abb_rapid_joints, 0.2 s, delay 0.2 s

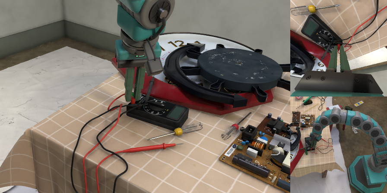R joints 2 10 14 15 -8 26 -67, 646 -134 50, 19 22 -96, -76 65 -1, 7. Torso joints 166. Camera 155 -495 403, 72 48 -50, 58 -82 4
MoveAbsJ [1.7,10.4,13.8,14.9,-8.0,26.4,-67.1], vmax, fine, tool0;
g_MoveTo 7.4;
Set_torso [166.1];

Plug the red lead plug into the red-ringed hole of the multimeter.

MoveAbsJ [1.9,10.4,14.0,15.4,-8.2,25.8,-67.2], vmax, fine, tool0;
g_MoveTo 0.1;
